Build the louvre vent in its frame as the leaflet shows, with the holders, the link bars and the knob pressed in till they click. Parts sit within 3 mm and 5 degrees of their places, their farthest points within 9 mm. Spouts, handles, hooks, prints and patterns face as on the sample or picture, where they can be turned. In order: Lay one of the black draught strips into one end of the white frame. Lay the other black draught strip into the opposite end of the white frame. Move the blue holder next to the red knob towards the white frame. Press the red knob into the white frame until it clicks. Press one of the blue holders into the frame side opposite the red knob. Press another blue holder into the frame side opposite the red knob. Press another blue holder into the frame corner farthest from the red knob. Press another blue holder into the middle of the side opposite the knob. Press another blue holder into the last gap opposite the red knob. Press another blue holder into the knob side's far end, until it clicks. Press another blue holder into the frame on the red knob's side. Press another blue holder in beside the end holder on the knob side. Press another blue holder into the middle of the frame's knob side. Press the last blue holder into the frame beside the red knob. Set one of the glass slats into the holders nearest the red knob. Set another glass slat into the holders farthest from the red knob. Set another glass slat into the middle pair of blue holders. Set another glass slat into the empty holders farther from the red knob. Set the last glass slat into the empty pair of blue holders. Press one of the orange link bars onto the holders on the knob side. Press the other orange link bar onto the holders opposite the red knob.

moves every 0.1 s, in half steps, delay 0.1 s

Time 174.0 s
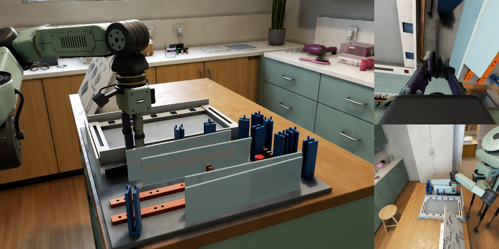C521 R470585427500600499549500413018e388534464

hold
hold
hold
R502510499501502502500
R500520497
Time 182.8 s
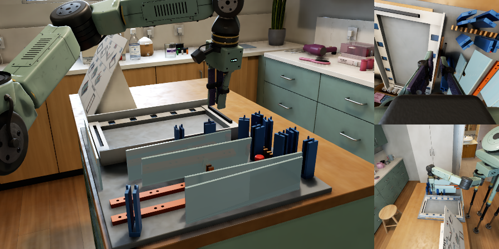C521 R519568455493599516543517411015e435519459

R497548478498520501500
R498560490498508501500
R500560497
R500544500500500500500
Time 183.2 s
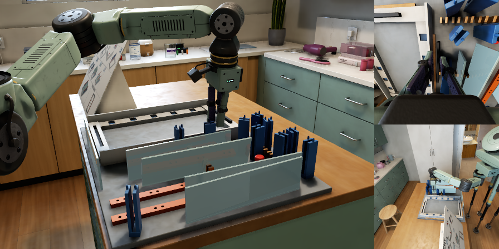C521 R519580452494599516534517408015e434524461

R500526500
hold
hold
R500500500
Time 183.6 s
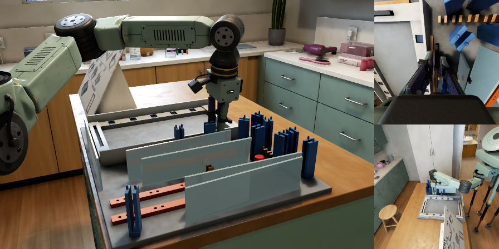C521 R519583452494599516534517408015e435526462

hold
R500508500
R500520500
R500526503
R498522504
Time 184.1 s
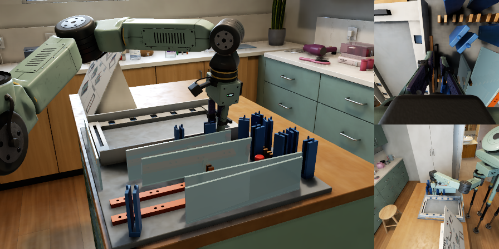C521 R519587452494599516534517408015e435528463

R498514504
R498510501
R500510500
R500510500
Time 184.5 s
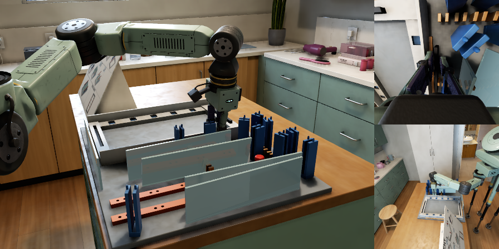C521 R519589452494599516534517408015e434529463

R500508500500500500485
hold
hold
hold
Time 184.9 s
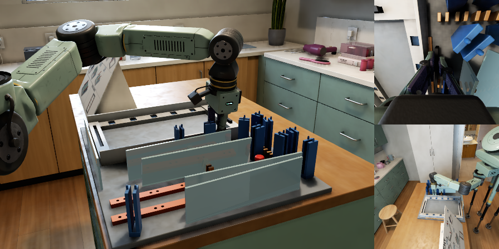C521 R518590452494599516534517408008e434529463

hold
hold
hold
hold
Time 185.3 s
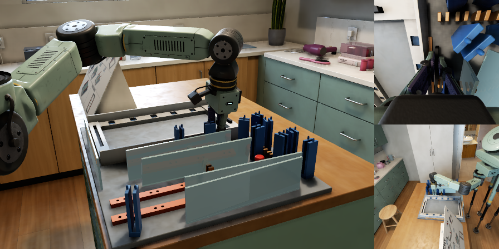C521 R518590452494599516534517407007e434529463

R500498500
R500496503
R500488503
R498476501
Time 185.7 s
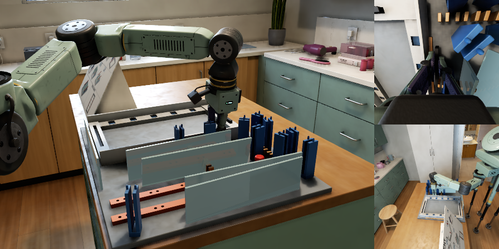C521 R518589453494599516534517408007e434529463

R500462500
R500450500
R500436500
R500420500
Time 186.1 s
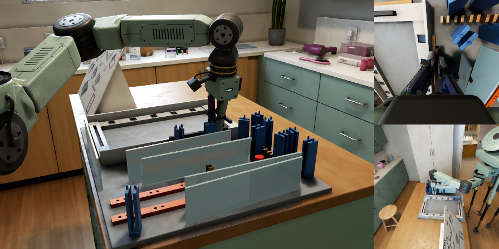C521 R518581453494599516534517408007e434526462

R490418502500494500500
R470428509499486498500
R443444520497472500500
R415462528494456499500
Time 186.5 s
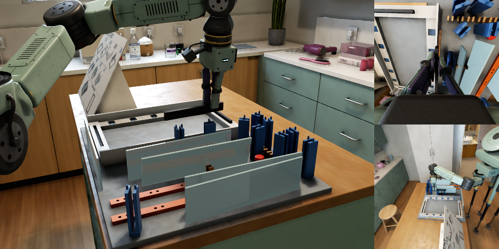C521 R512563455494599514545516412007e428517460

R397480534493446497500e401480501
R390490535495442496500
R388496535496440498500
R386500536495440496500
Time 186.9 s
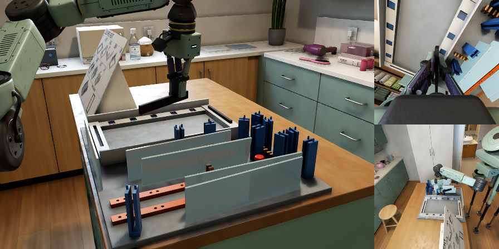C521 R491560461492599508574511434007e410514460

R387502538495440496500
R387502538495440496500e393514477
R389502537497442495500e397530479
R387502538499442496500e398528469
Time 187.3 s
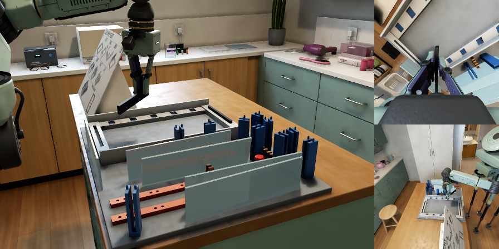C521 R464560470495600502597506478007e380517454

R386508539499440496500e401520457
R389520537499442496500e406518449
R399540534499446496500e415524452
R416564527499456496500e430532459
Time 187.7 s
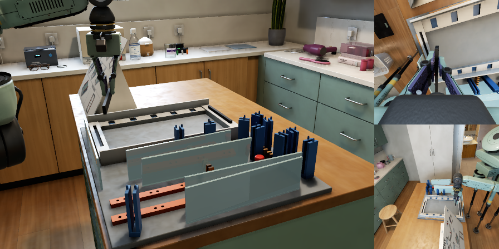C521 R440564478499600500598501521007e359522444

R445574519500472497500
R469578512500484500500
R488564504501492502500
R497546500
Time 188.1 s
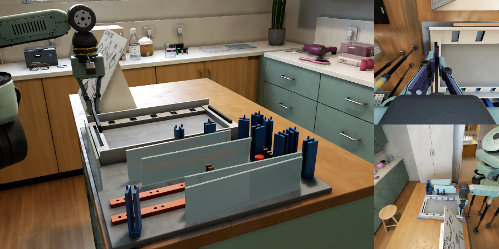C521 R432580481500600500593500536007e352530441

R500528500
hold
hold
R500498500
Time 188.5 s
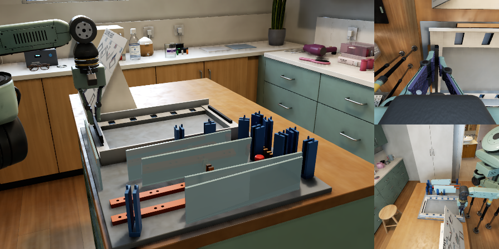C521 R432584481499600500593500536007e351531441

hold
R500502500
R499504498
R499506498498500501500
R499510498
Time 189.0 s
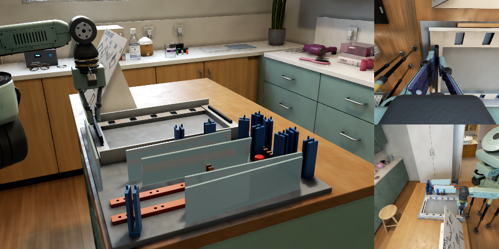C521 R431584481499600500593501536007e351531441

R500514500
R500516500
R500516500
R500518500
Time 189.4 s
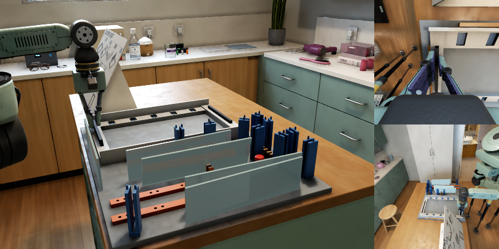C521 R431587481499600499593501536007e351533442

R500520500
R500524500
R500520500
hold
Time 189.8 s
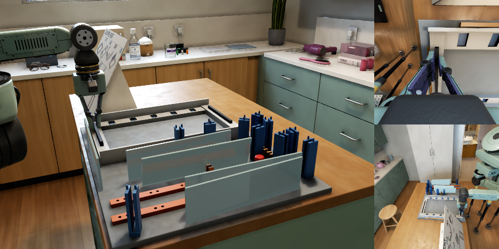C521 R431589481499600499593501536007e351534442

R500514500
R500506500
R500502500
hold
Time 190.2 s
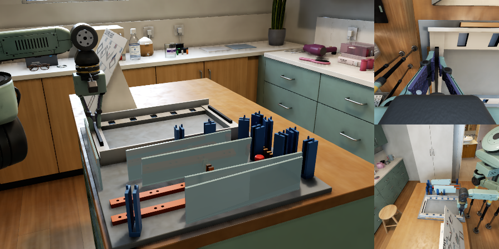C521 R431589481499600499593501536007e351534442

hold
R500502500500502500510
hold
hold
hold
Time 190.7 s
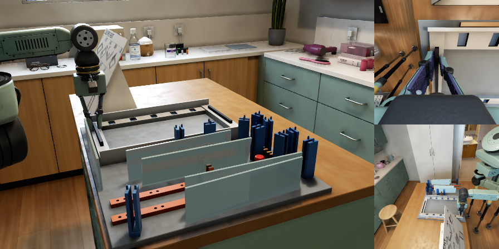C521 R431589481499600499594501535016e351534442

R500490500
R500470500
R504444499500500500512
R511420495500502500500
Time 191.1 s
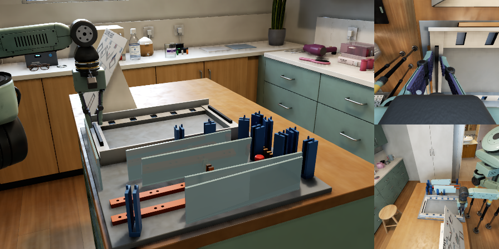C521 R431585481499600499594501535017e351533442

R526406489500510500500
R545398481500516500500
R568412472500524500500
R590436464500532500500
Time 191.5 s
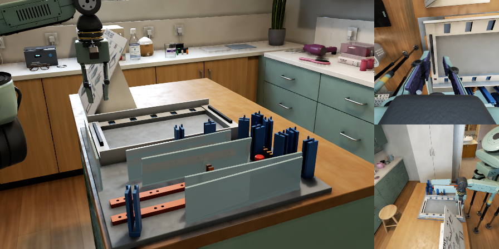C521 R441562477499600500597501524029e360521444

R604462456500538500500e582486550
R613482452500542500500e591506560
R615496451500542500500
R618500452499542498500
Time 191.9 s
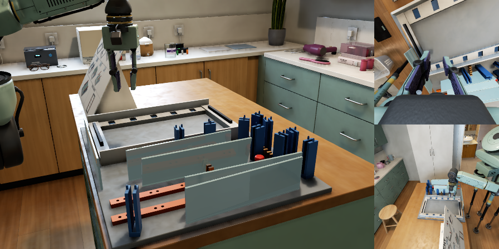C521 R465557467499600500600501494029e379520456

R615500451499540498500
R615500451499542498500
R616502453500542497500
R614502454500540497500
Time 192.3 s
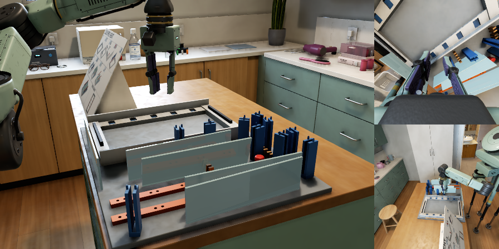C521 R487556457499600500594501467029e398519461

R613500452502540499500
R615500451502542499500e615496490
R616502453499542498500
R614504454499542498500
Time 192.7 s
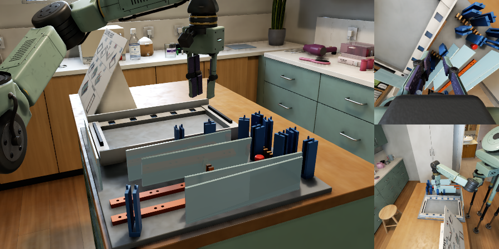C521 R512557447499600500579501439029e424519461

R608510456500540497500
R601516459500536497500
R580526468500528497500
R555536481500518497500
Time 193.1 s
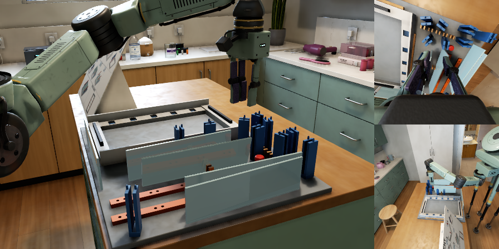C521 R537560436499600500557500418029e452523454

R532538490500512497500
R513536498
R501524502
hold
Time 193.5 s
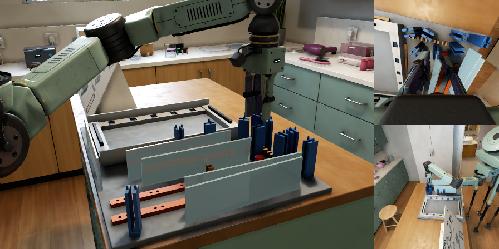C521 R541567435500600500553500415029e455526454

hold
hold
R500518500500498500500
R501540502
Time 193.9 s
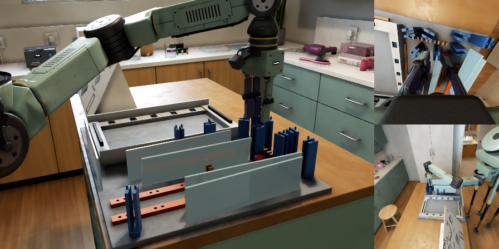C521 R541568435500600500553500415029e455527454

R501556502500498500500
R500558500
R500546500
R500530500
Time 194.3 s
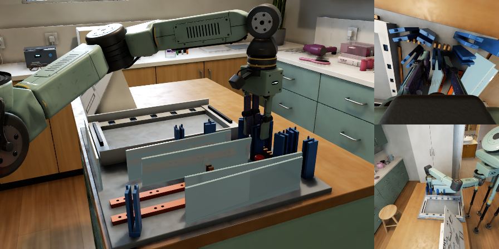C521 R541580435500600500554500416029e454532456

R500516500
hold
hold
R500498500500500500471
hold
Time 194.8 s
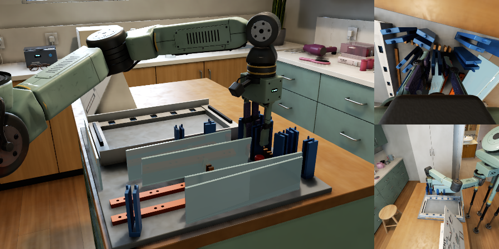C521 R541582435500600500554500416029e454533457

hold
hold
hold
hold
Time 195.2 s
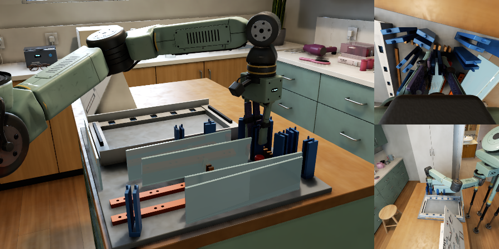C521 R541582435500600500554500416018e454533457

hold
hold
R500498500
R500482500
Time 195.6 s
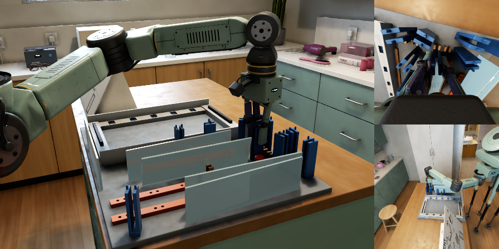C521 R541582435500600500554500416018e454533457

R500464500
R498448501
R495436503
R485418510
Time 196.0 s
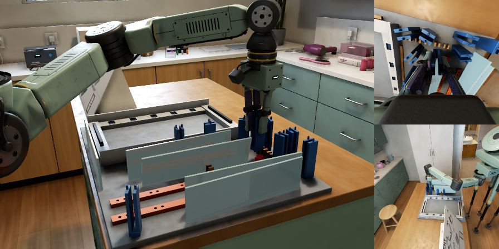C521 R541573435500600500554500416018e454530455

R477406519
R463420531
R450450540
R440484550
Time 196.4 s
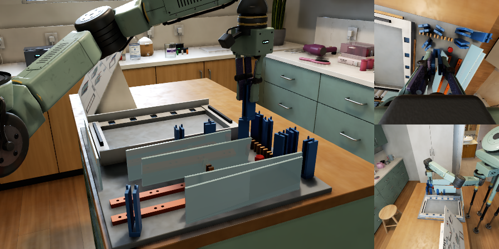C521 R533555442501600500554500416018e448521455

R438514551498502501500
R450552540e443522530
R462578529
R478582518501500502500
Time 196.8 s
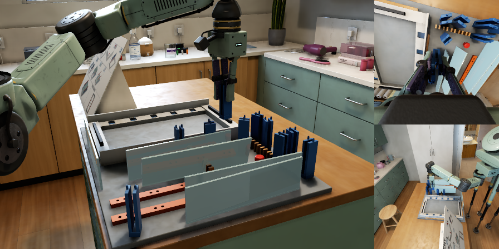C521 R521564451500600500553500415018e435526462

R491574509
R498554501
R498536501
R500518500
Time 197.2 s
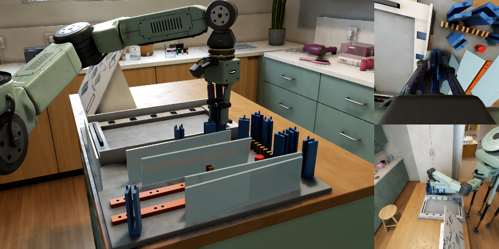C521 R520577452500600500553500415018e432532464

hold
hold
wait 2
R500510500
R498520501500502500500
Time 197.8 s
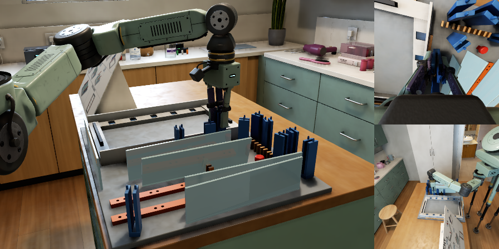C521 R520578452500600500553500415018e432532465

R500522503
R501518502
R502510499
hold
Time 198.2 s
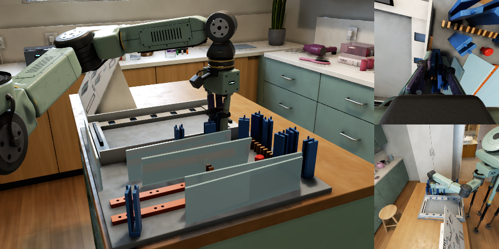C521 R520582452500600500553500415018e432534465

hold
R500502500499500498510
hold
hold
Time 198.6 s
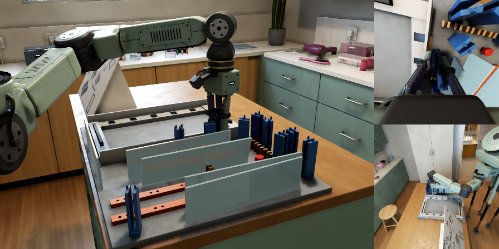C521 R520582452500600500553500415021e432534465

hold
R500488500
R500468500
R500442500500498500500
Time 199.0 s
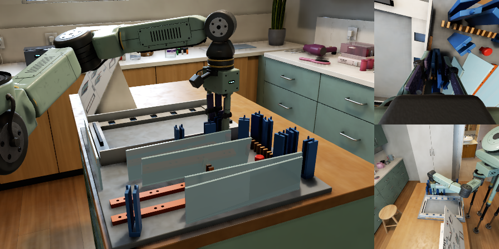C521 R520580452500600500553500415028e432534465

R500420497500496500500
R504418495500488500504
R506432491501476502500
R510448486501462502500
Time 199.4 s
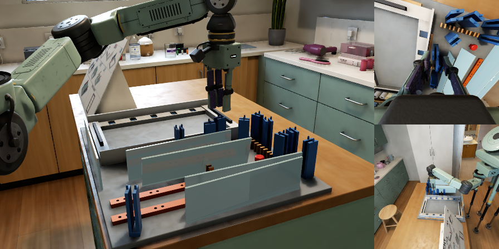C521 R521563451500600500561500421032e434525462

R513464481500448500500
R515482480500440500500
R517494479500438500500
R520498476500436500500
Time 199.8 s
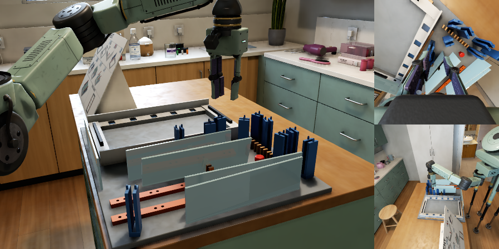C521 R524558446500600500588500453032e437519458

R518500477500434500500
R516500477499434498500e515490490
R516500477499434498500e518502495
R517500479500434500500
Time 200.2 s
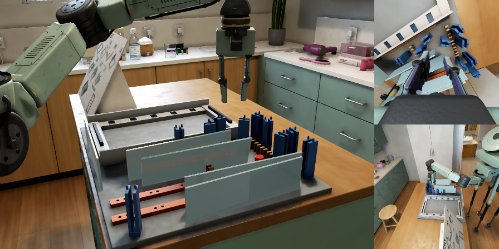C521 R527558442500600500600500495032e440517456

R518500477500434500500
R517500476500434500500e523506494
R517500476500434500500e522510497
R517502479500434500500
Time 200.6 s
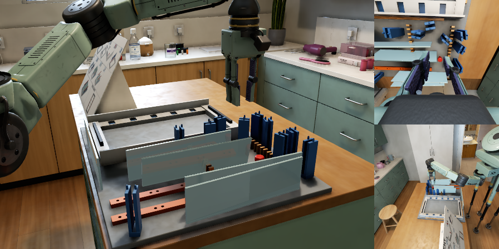C521 R532558436500600500587500549032e446517454

R517500476500434500500e518498490
R517500476500434500500e523510494
R518500477500434500500
R517502479500434500500
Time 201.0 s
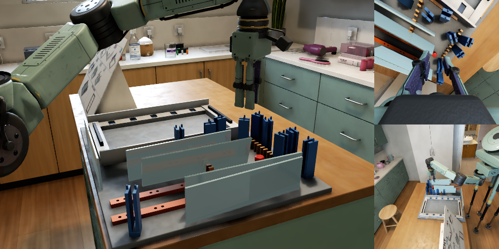C521 R536558431500600500553500585032e450516452

R516504477499434498500e520508493
R516514477499438498500e519518499
R515528482500446500500
R513546484500454500500
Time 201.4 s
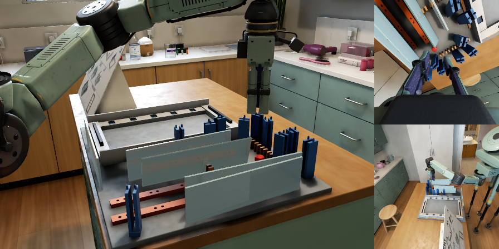C521 R539561427500600500509500600032e454518450

R508566487500466500500
R504580492500478500500
R503580498
R500566500
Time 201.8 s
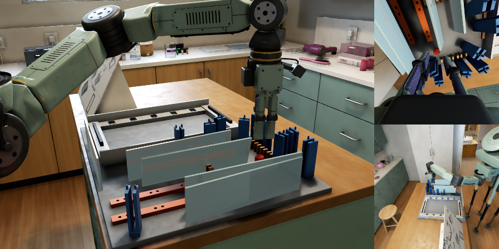C521 R540577425500600500492500600032e455523452

R500548500
R500528500
hold
hold
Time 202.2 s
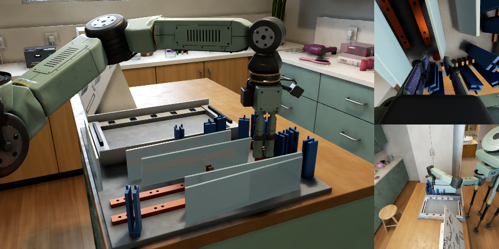C521 R540584425500600500492500600032e455526454

hold
hold
R500512500500498500500
R500526500
R498530501
